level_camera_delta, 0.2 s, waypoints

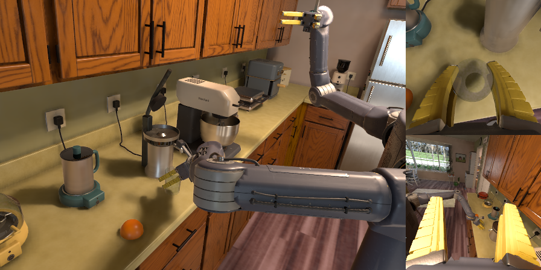R 357 -8 1141, -63 7 -77, -77 -2 63, 110. L -66 598 930, -58 69 42, 58 0 81, 57. Camera 668, 4 40 92, 99 -10 0

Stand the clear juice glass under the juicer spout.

R500500500 L533496529500502500494
